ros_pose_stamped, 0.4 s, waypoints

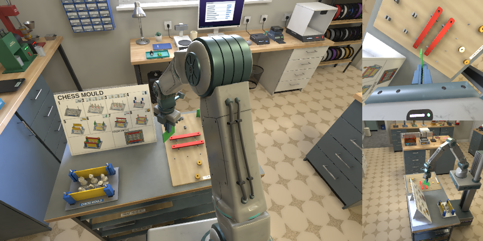R 548 116 147, 1 -1 -100, -71 -70 0, 3. Base. Camera 4 138 747, 70 -10 -71, -15 -99 0
pose: {position: {x: 0.5479, y: 0.1158, z: 0.1470}, orientation: {x: 0.922, y: -0.386, z: 0.005, w: 0.001}}
gripper: {position: 0.0028}
base: {forward: 0.0000, left: 0.0000, turn_left: 0.000}

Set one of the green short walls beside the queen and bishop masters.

pose: {position: {x: 0.4739, y: 0.2456, z: 0.1689}, orientation: {x: 0.983, y: -0.185, z: 0.001, w: -0.001}}
gripper: {position: 0.0000}
